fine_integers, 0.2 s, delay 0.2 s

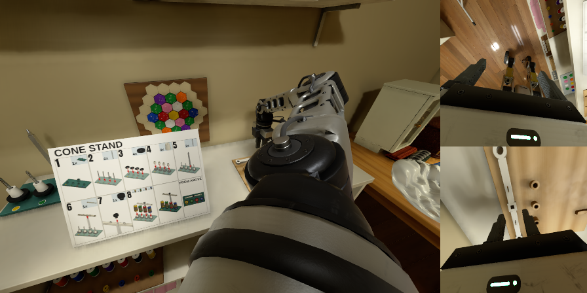R 161 -735 75, -2 -1 -100, -69 73 1, 37. L 340 146 310, 0 0 -100, 0 -100 0, 110. Base. Head -66 35. Camera 76 -80 535, 33 -74 -58, -91 -41 0
16058,-73459,7525,11530,-28926,72,3661,34034,14618,31002,31412,-2,1,11000,0,0,0,-11484,6192

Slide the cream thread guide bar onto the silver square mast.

16024,-73868,5753,11209,-29340,16,3661,34042,14621,30993,31421,-3,-9,11000,23,11,1,-11463,6189
